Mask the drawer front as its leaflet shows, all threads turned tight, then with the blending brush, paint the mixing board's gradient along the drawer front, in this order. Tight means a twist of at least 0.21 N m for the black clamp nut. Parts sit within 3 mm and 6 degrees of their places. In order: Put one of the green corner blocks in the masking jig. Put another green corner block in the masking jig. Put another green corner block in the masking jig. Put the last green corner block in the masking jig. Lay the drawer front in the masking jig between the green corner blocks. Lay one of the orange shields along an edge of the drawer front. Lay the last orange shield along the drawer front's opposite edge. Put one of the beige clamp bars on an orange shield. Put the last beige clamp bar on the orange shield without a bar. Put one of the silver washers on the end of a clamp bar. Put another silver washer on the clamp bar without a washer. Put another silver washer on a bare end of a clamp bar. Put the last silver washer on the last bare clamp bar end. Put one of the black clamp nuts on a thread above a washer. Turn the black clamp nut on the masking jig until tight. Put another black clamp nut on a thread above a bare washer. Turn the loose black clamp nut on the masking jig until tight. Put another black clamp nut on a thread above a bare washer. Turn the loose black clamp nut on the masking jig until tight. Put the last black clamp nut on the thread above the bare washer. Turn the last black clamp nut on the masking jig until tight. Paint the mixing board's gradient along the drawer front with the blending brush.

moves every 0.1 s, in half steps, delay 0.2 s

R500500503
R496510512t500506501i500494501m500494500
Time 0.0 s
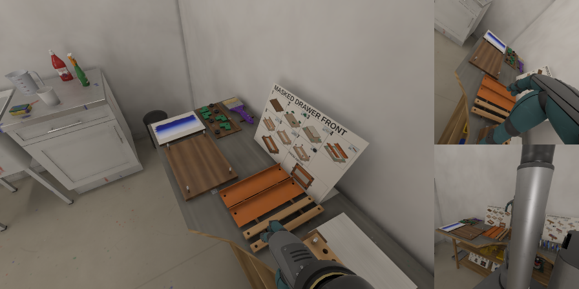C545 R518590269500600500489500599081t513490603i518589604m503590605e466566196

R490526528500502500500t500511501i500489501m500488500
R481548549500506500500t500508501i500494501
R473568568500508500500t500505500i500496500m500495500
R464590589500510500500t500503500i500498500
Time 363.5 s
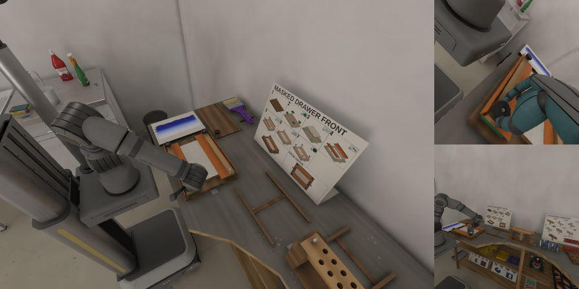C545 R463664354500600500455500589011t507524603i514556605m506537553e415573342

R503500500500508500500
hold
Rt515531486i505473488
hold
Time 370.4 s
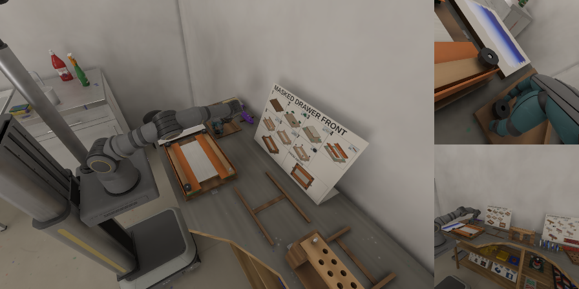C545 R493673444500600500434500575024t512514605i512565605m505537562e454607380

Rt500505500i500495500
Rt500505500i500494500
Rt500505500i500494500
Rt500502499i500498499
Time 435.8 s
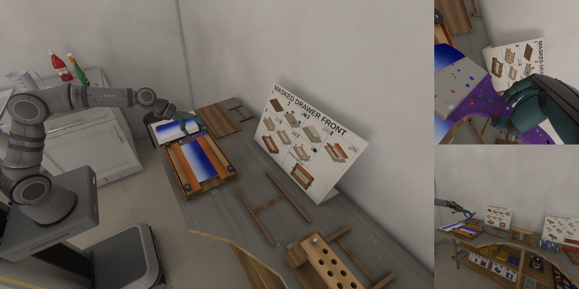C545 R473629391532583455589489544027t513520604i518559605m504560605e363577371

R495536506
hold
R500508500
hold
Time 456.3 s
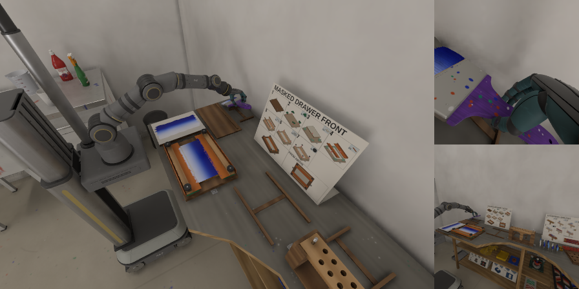C545 R525661487524597498588479542027t512520604i517559605m503560605e428601433

R505536491523500513500
R504532493518500512500
R504526495516500508500
R501520496515500507500
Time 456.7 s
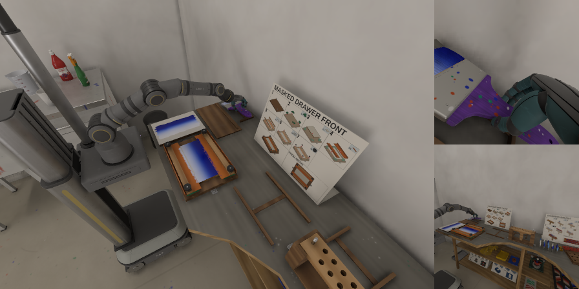C545 R525667485516598511591481538027t512520604i517559605m503560605e431604428

R501514496
hold
hold
hold
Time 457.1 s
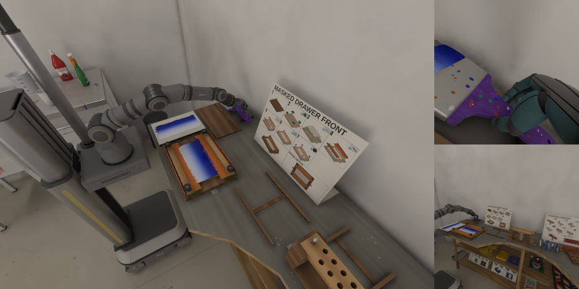C545 R526671485512597519591482537027t512520604i517559605m503560605e434607425

hold
hold
hold
R500500500
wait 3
Rt502521494i500488497m500493498
Rt501507498i500496499m500497499
Rt500499500i500501500m500501500
Rt500499500i500501500m500501500
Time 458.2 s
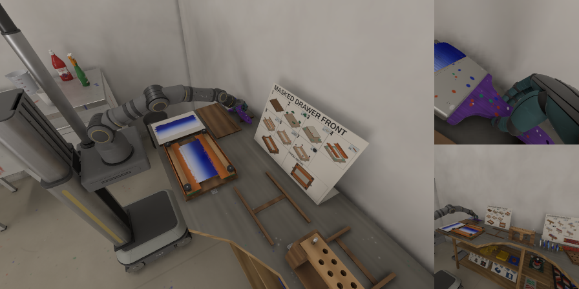C545 R526672485511597520591482536027t512520604i517559605m503561605e434608424

Rt500499500i500502500m500502500
Rt500498500i500502500m500502500
Rt500494500i500505500m500506500
Rt500491500i500508500m500508500
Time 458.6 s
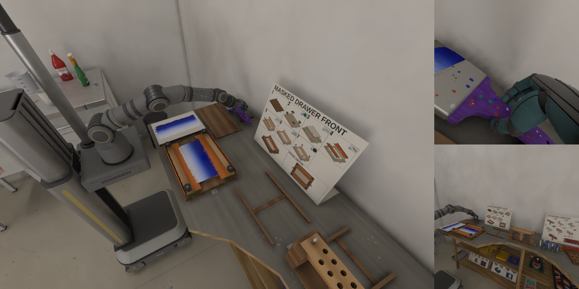C545 R526672485511597520591482536032t512517604i517561605m503562605e434608424

Rt501493500i501506500m500505500
Rt501497500m500501500
hold
hold
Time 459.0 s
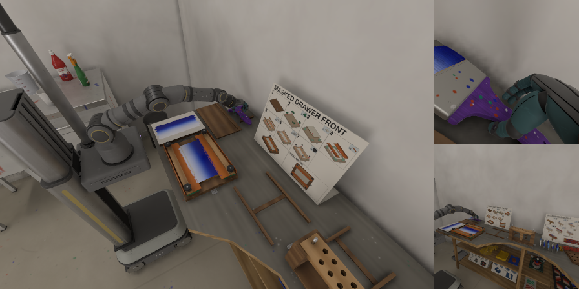C545 R526672485511597520591482536046t512510604i517568605m503569605e434608424

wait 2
R498496499
R494482498
R489464494
R476438488
R460420480
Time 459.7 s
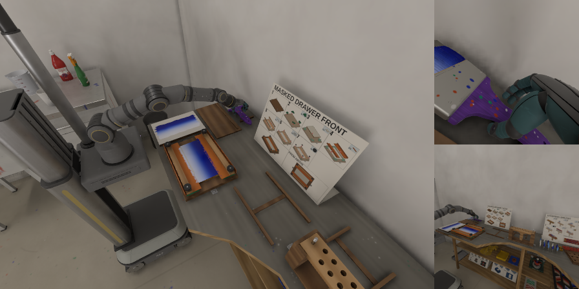C545 R525671485511597520591482536046t513510604i518569605m503568605e434607424

R440404469
R424400461
R418406459499500502500
R421418461
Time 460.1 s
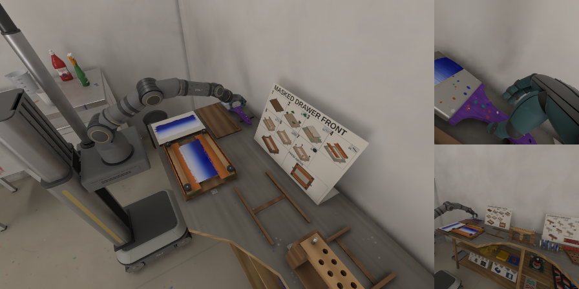C545 R521661483512597520591481536046t513510604i518569605m503568605e430597421

R436436468
R451452475
R469470485
hold
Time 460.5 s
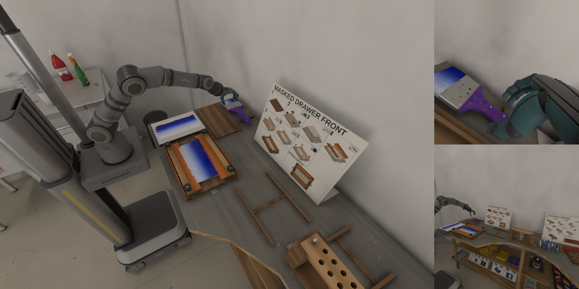C545 R509648477512597520591481536046t513510604i518569605m503568605e419582415

hold
hold
hold
hold
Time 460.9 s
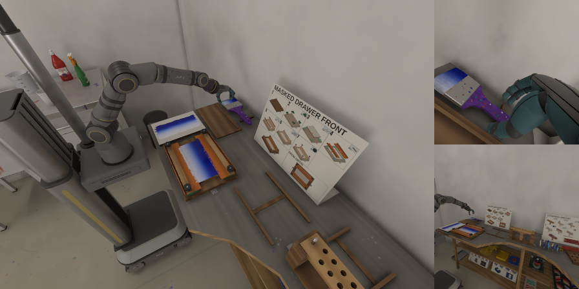C545 R505644475512597520591482536046t513510604i518569605m503568605e415579413

hold
hold
hold
hold
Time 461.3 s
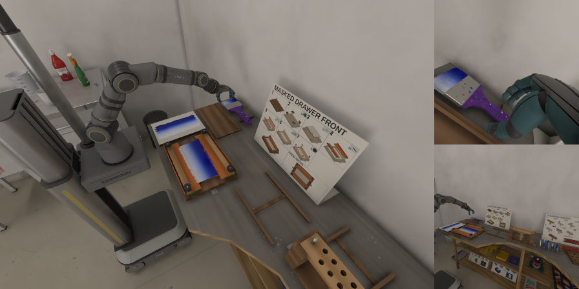C545 R505644475511597519591482536046t513510604i518569605m503568605e415579413

hold
hold
hold
hold
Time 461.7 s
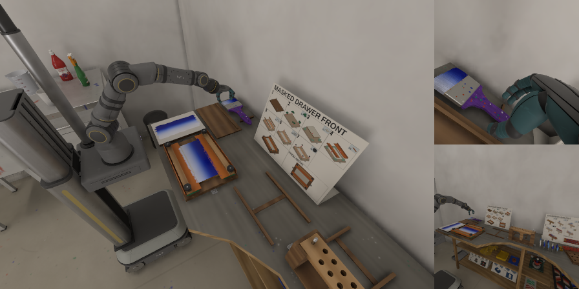C545 R505644475511597519591482536046t513510604i518569605m503568605e415579413

done
